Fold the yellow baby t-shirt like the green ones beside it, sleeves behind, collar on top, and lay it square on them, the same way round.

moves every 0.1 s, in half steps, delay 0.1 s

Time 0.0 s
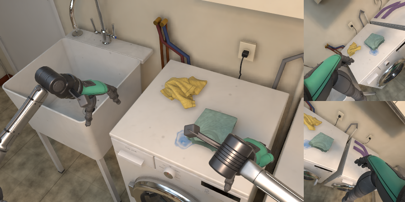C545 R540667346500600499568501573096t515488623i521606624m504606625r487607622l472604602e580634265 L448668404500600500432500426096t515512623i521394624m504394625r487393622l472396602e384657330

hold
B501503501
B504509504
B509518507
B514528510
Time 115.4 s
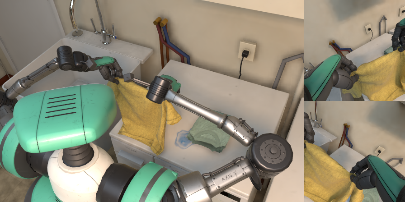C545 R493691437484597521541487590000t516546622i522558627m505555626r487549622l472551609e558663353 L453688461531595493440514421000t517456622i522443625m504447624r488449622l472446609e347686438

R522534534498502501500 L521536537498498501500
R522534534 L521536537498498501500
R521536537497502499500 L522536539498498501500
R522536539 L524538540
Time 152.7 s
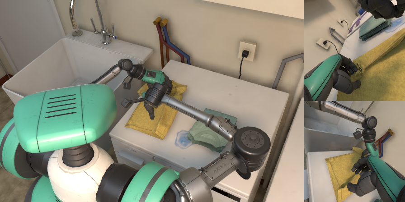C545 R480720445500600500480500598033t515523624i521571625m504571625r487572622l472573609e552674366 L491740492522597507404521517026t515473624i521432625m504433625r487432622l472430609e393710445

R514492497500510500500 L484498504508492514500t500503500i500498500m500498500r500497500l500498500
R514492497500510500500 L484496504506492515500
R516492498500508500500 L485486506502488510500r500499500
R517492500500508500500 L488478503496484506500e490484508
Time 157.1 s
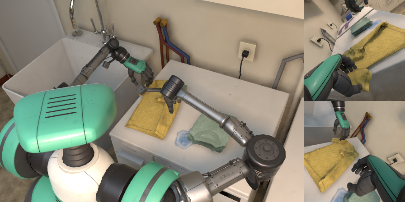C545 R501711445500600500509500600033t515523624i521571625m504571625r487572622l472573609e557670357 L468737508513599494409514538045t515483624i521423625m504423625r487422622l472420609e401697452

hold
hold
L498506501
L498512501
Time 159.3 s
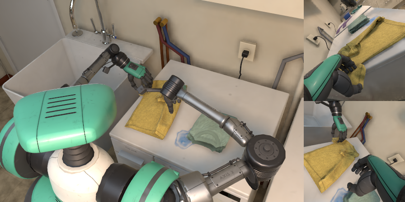C545 R501711445500600500509500600033t515523624i521571625m504571625r487572622l472573609e557670357 L467745508513599494409514539045t515483624i521423625m504423625r487422622l472420609e402698451

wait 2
Lt500499500r500501500
L501502497501498502500t500497500i500501500r500505500l501505500
L503502497t501490499i500505500m500502500r500506500l501506500
L505502496501500504500t500496500m500504500r500504500l500504500
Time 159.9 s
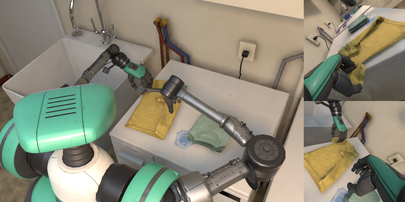C545 R501711444500600500509500600033t515523624i521571625m504571625r487572622l472573609e557670357 L467745508513599494409514539044t515482624i521423625m504423625r487424622l472421609e401699451

L507502495t501491499i500506500m500503500r500503500l500503500
L507502495502500506500t499501501i500502500r500502500
L505502496t500501500i500501500r500503500l500503500
L505502496501500504500t500493499i500505499m500503500r500504500l500505500
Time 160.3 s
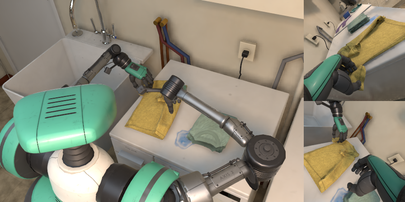C545 R501711444500600500509500600033t515523624i521571625m504571625r487572622l472573609e557670357 L468745507510599496408511539032t515475624i521429625m504427625r487429622l473427609e401699451

L504502494501500504500t500498500i500502500m500502501r500503500l500502500
L506502493502500506500t500497501i500504501m500504501r500504500l500504500
L505502496502500506500t499499501i500503501m500504501r500503500l500503500
L507504495t500497500i500504500m500504500r500505500l500505500
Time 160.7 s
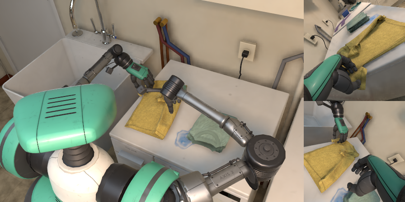C545 R501711444500600500509500600033t515523624i521571625m504571625r487572622l472573609e557670357 L469744506508600497408508539025t515473624i521433625m504431625r487434622l472431609e401699450

L507504495501500504500t500496500i500504500m500505500l500504500
L504504494502500506500t500495500i500505500m500505500r500505500l500505500
L504502494502500506500l500504500
L504504494502500506500t500495500i501504501m500504501r500504500l500505500
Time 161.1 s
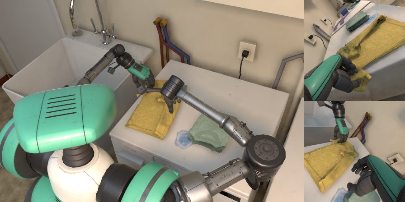C545 R501711444500600500509500600033t515523624i521571625m504571625r487572622l472573609e557670357 L471744505506600498408506539016t515469625i520439625m504437625r487438622l472436609e402700450

L505504496t500495499i501504500m500504500r500504500
L507504495501500504500t500494499i500505500m500504500r500505500l500506500
L506504493501500504500t500494500i500506500m500505500r500505500l500506500
Lt500497500m500505500r500506500l501506500
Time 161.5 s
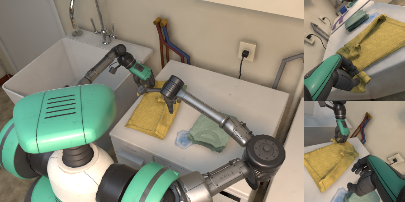C545 R501711444500600500509500600033t515523624i521571625m504571625r487572622l472573609e557670357 L472744504503600499408503538007t514465625i521445625m504443625r487444622l472443610e402700450

L503504497t501500499i500506499m500505500r500506500l501506500
Li500506499m500505500r500506500l500505500
L502502499m500505500
Lm500505500
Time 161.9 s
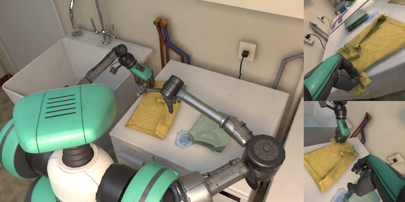C545 R501711444500600500509500600033t515523624i521571625m504571625r487572622l472573609e557671357 L472744504502600500408502538002t514467625i521451625m504448625r487450622l472449610e402700450

Lt502489498i499503499m500501499
Lt503477492i498509496m501504497
Lt505466485i498516492m501507495
Lt505466484i498518491m501508496
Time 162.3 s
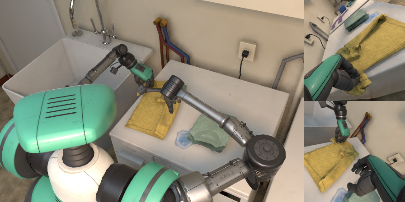C545 R501711444500600500509500600033t515523624i521571625m504571625r487572622l472573609e557670357 L472744504502600499408502538000t514464624i520451625m504451624r487453622l472451610e402700450

Li499519491
hold
Lt505468484m501509495
Li497519490m500510495
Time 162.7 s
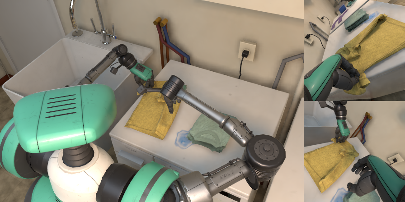C545 R501711444500600500509500600033t515523624i521571625m504571625r487572622l472573609e557670357 L472744504502600499408502538000t514462624i522451625m504451625r487453622l472451610e402700450

hold
hold
L506500498t506468484i497518491
L510500494
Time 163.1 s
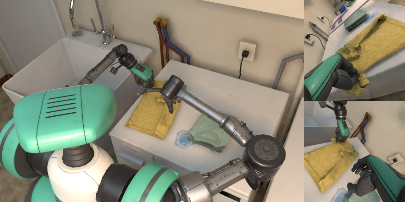C545 R501711444500600500509500600033t515523624i521571625m504571625r487572622l472573609e557670357 L472744504502600499408502538000t513461623i521453625m502451625r487453622l472451610e402700450

L512500493
L510498494501500502500i497518491
L509496496501500504500t506469484m503510495
L509494496501500504500
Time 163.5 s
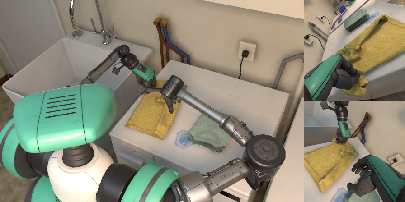C545 R501711445500600500509500600033t515523624i521571625m504571625r487572622l472573609e557670357 L475744503500600500408500539000t513459623i521454624m502451625r487453622l472451610e403700450

L507490497502498506500m503511495
L507488495502498506500
L507488495502498506500
L505488496502498506500
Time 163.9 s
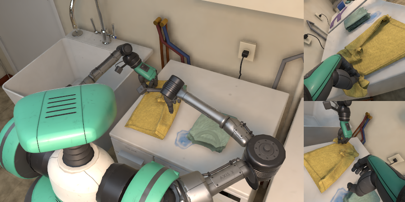C545 R501711445500600500509500600033t515523624i521571625m504571625r487572622l472573609e557670357 L476742502497600501407497538000t513459623i521454624m502451626r487453622l472451610e404699450

L506484498502498506500
L504484499502498506500
L502488499
hold
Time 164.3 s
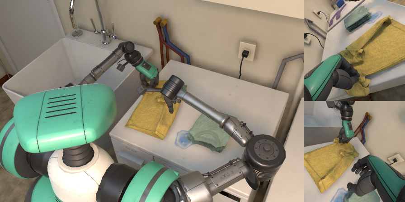C545 R501711445500600500509500600033t515523624i521571625m504571625r487572622l472573609e557670357 L477739502493600503407492536000t513459623i521454624m502451626r487453622l472451610e405697451

hold
hold
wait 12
R480504499500490500500 L507494495501500502500
R460508501500480500500 L512488493502498506500
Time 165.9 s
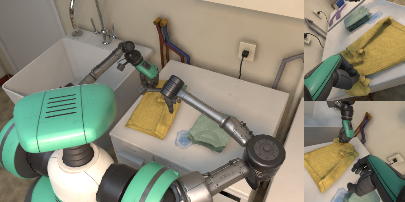C545 R501711445500600500509500600033t515523624i521571625m504571625r487572622l472573609e556671357 L477739502493600503407492536000t513459623i521454624m502451626r487453622l472451610e405697451

R451510502500476500500 L514486492503498507500
R452508504500476500500 L512488493502498506500
R453510506500476500500e489498521 L512488493502496506500
R455512505502478499500 L513490495502496506500
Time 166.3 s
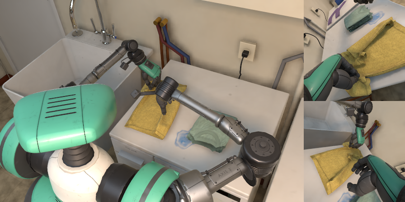C545 R490714445500600500491500600033t515523624i521571625m504571625r487572622l472573609e554671362 L480736500488599504407488534000t513459623i521454624m502451626r487453622l472451610e408695451

R455512505502478499500 L513492495502498506500
R455512507500476500500 L512496493502498506500
R456512509500476500500 L512498493502498506500
R459512510500476500500 L511500496502498506500
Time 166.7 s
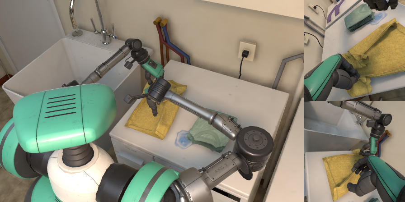C545 R481716446500600500474500596033t515523624i521571625m504571625r487572622l472573609e551672367 L482735499484599505407483532000t513459623i521454624m502451626r487453622l472451610e410694451

R459514510500478500500 L511500496502498506500
R459514512500482500500 L510498494
R461516511500482500500 L510498494501500504500
R462516513500482500500 L511498496502498506500
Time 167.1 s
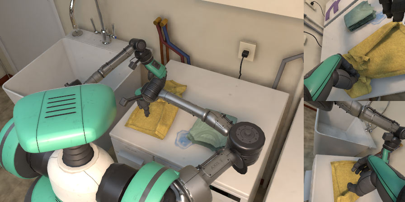C545 R472719449500600500459500591033t515523624i521571625m504571625r487572622l472573609e547674373 L485735498481598506407480531000t513459623i521454624m502451626r487453622l472451610e413693450

R462518513500482500500 L511500496502498506500
R462518513501482502500 L511500496501498504500
R463518515501482502500 L509500496501498504500
R463518516502482499500 L509500496501498504500
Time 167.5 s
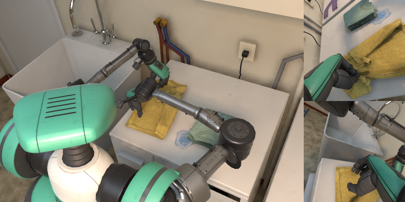C545 R464723451500600500447500585033t515523624i521571625m504571625r487572622l472573609e542677378 L487735498477597507408476530000t513459623i521454624m502451626r487453622l472451610e416692450

R465520516502480499500 L509500495501500504500
R467520515500482500500 L509498496501500504500
R480512510500490500500
hold
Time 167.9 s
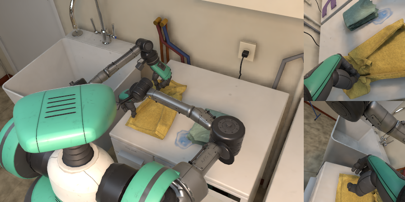C545 R457727454500600500437500578033t515523624i521571625m504571625r487572622l472574609e538679382 L488735497474596508408473529000t513458623i521454624m502451626r487453622l472451610e418691449

L499500498
hold
hold
hold
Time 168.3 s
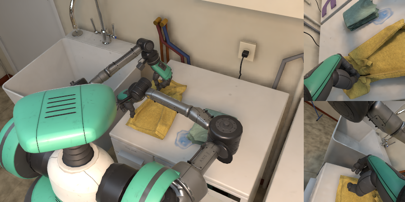C545 R456728455500600500436500577033t515523624i521571625m504571625r487572622l472574609e538679382 L489735497474596508408473529000t513458623i521454624m502451626r487453622l472451610e418691449

R501510508t500498500i500502500m500502500r500501500l500502500
R503518514t500497500m500503500r500502500l500503500
R501522514i500503500r500503500l500503500
R501520514500502500500t500498500m500502500
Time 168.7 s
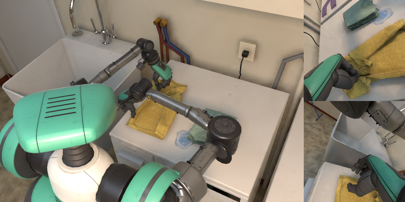C545 R457731457500600500436500577038t515520624i521573625m504574625r487574622l472576609e536680383 L489735497474596508408473529000t513458623i521454624m502451626r487453622l472451610e418691449

R503520512t500497500i500503500m500502500r500502500l500502500
R504518511m500502500r500502500l500502500
R501518508t500497500i500503500m500503500r500503500l500503500
R500516506
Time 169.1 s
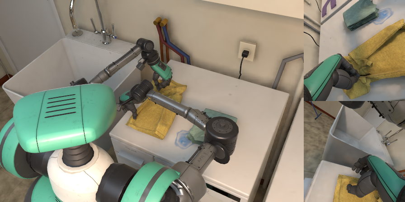C545 R457735459500600500437500577044t515518624i521576625m504576625r487577622l472579609e535682384 L489735497474596508408473529000t513458623i521454624m502451626r487453622l472451610e418691449

R501516504500502500500i500501500
R501516502
R500516500499500498500
R500514500
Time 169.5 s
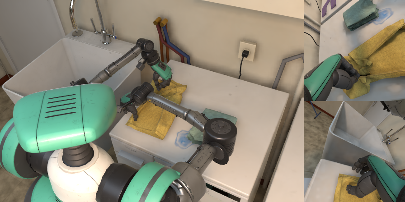C545 R457739460501600500437501578046t514517624i521577625m504578625r487578622l472580609e534684384 L489735497474596508408473529000t513458623i521454624m502451626r487453622l472451610e418691449

R501512502
R501512502497500499500
R500512500
R500512500
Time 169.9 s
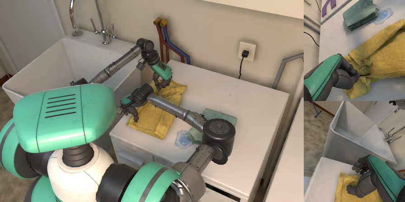C545 R457741460501600498437502578046t514517624i521577625m504578625r487578622l472580609e533685384 L489735497474596508408473529000t513458623i521454624m502451626r487453622l472451610e418691449

R500512500499500498500
R500510500
R500506500
hold
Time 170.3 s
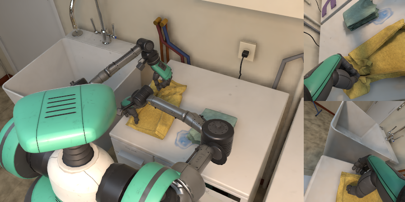C545 R457744460502600498437503578046t514517624i521577625m504578625r487578622l472580609e533686385 L489735497474596508408473529000t513458623i521454624m502451626r487453622l472451610e418691449

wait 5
R501500497t501501500r500497500l500497500
R502500495t501507499i500497500m500498500r500494500l500494500
R504500494t500503500i500498500r500498500l500498500
Rt500504500i500495500m500495500r500495500l500495500
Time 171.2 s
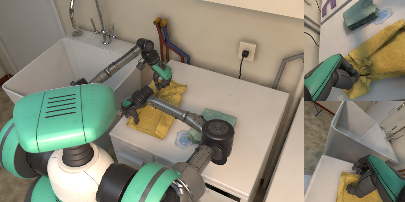C545 R458744460502600498437503578041t515520624i521576625m504577625r487574622l472576609e534686384 L489735497474596508408473529000t513458623i521454624m502451626r487453622l472451610e418691449

R503498497t500503500i500495500m500495500
R504498494t500504500i500495500m500495500r500495500l500495500
R504500494i500495500m500495500r500496500l500497500
R504500494501500502500t500503500i500495500m500495500r500495500l500495500
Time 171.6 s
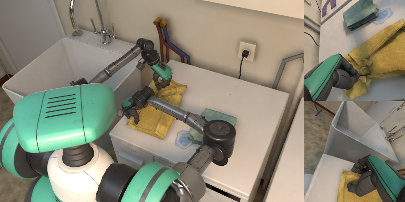C545 R458744459502600498437503578032t515524624i521570625m504571625r487570622l472571609e535686383 L489735497474596508408473529000t513458623i521454624m502451626r487453622l472451610e418691449

R502500495t500503500i500495500m500495500
R502500495t500504500i500495500m500495500r500495500l500495500
R504500494i500496500m500495500
R504500494t500504500i500495500m500495500r500495500l500495500
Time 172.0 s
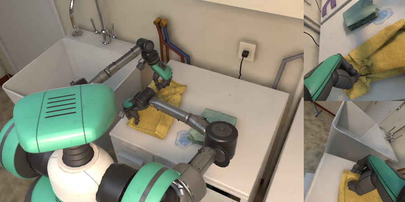C545 R459744458501600498437502578022t515527624i521564625m504565625r487564622l472566609e536686382 L489735497474596508408473529000t513458623i521454624m502451626r487453622l472451610e418691449

R505500496t500504500i500496500m500496500
R505500496t500504500i500495500m500495500r500495500l501495500
R504500494t500504500i500496500
R502500495t500504500i500495500m500495500r500495500l500495500
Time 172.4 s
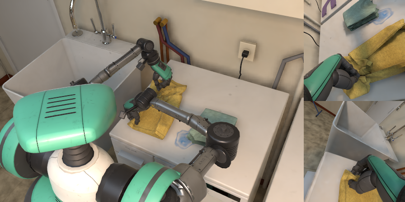C545 R460744457501600498437502578013t515532624i521560626m504560625r487560622l472562609e537686382 L489735497474596508408473529000t513458623i521454624m502451626r487453622l472451610e418691449

R502500495t500504500i500494500m500495500r500495500l500495500
R503500497t500504500i500494500m500495500r500494500l500495500
R503500497501502502500t500504500i500494499m500494499r500494500l500494500
Rt500504500i500493498m500494499r500494500l500494500
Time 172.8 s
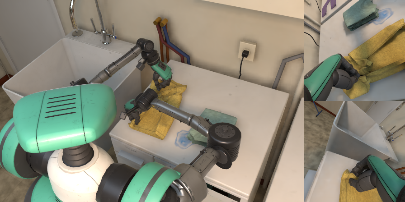C545 R461744456501600498437502578003t515536624i521554626m504554626r487554622l472556609e537686381 L489735497474596508408473529000t513458623i521454624m502451626r487453622l472451610e418691449

R500500500500500500500t500505500m500494500r500495500l500495500
R500502500t500505499i500496499m500498499
Rt502519493i499489496m500494497
Rt503532486i498482492m501491494
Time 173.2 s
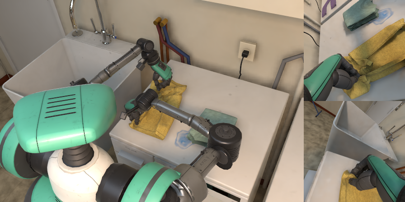C545 R461744456501600498437502578001t515536625i522552626m504551627r487548622l472550610e538686381 L489735497474596508408473529000t513458623i521454624m502451626r487453622l472451610e418691449

Rt504537482i497479490m501489494
hold
hold
hold
hold
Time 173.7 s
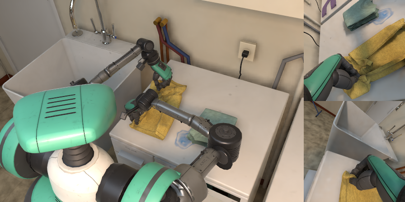C545 R461744456501600498437502578000t514538625i521552626m503551626r487547622l472549610e538686381 L489735497474596508408473529000t513458623i521454624m502451626r487453622l472451610e418691449

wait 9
R501494497506498504500 L502500499501498502500
R505488496510496509500 L504500499501498504500
R507486495513494510500 L506498498501500504500
R508486493513494510500 L506498498501500504500
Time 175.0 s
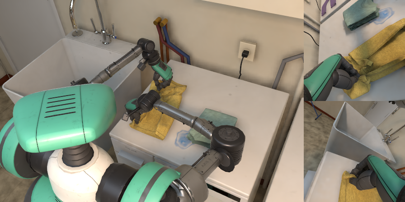C545 R462742456496600504435494576000t514538625i521552626m503551626r487547622l472549610e541687377 L489735497472596508409471528000t513458623i521454624m502451626r487453622l472451610e419690449

R506488493513494510500 L504500499503500503500
R507490495510494509500 L504500499503500503500
R507492495510494509500m502489494e519490482 L505500496501500504500
R507494495513494510500e520470486 L505498496501500504500
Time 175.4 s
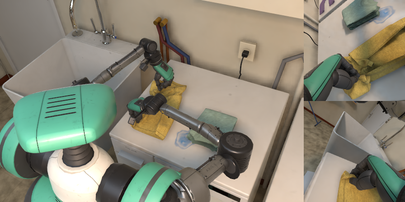C545 R463740455490599511433485573000t514538625i521552626m503551626r487547622l472549610e544688374 L490735496470595510409469528000t513458623i521454624m502451626r487453622l472451610e420690449

R506498493513492510500e517444493 L506498498501500504500
R504498494511492513500e511418500 L506498498501500504500
R495498491510492513500e488382520 L506500498502500506500
R509498496511496511500e470358527 L505502496502500506500
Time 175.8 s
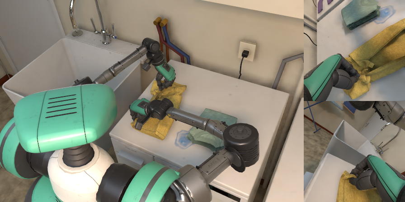C545 R463740454480596519431473567000t515538625i521552626m504551626r487547622l472549610e547677372 L491735496467594510410466527000t513458623i521454624m502451626r487453622l472451610e423689448

R526498501513498510500e469386519 L503502497501500504500
R525498497511496511500e475434508 L506500498501498504500
R513502490509494512500e496484500 L507504497501498504500
R512500493509492512500e510508492 L509500496501500504500
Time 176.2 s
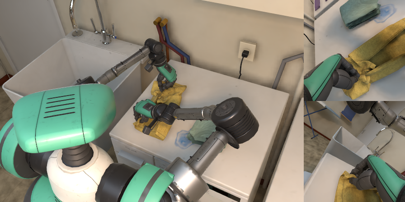C545 R466739453471592526432461562000t515538625i521552626m504551626r487547622l472549610e542654375 L492735495464593511411462526000t513458623i521454624m502451626r487453622l472451610e426687447

R512502493511492511500e513516490 L506504498502500506500
R510500494511494511500e515514488 L507500497502500506500
R510500492511494511500e516522487 L507502495501500504500
R510502492511494511500 L505502496501500504500
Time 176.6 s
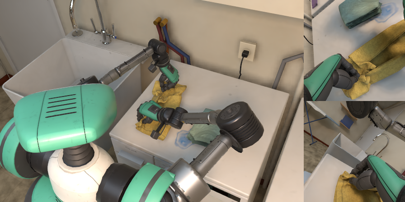C545 R469740452462587531433451555000t515538625i521552626m504551626r487547622l472549610e545658373 L494736495460591512413459526000t513458623i521454624m502451626r487453622l472451610e429686446

R507500495 L506500498
hold
R500500500
hold
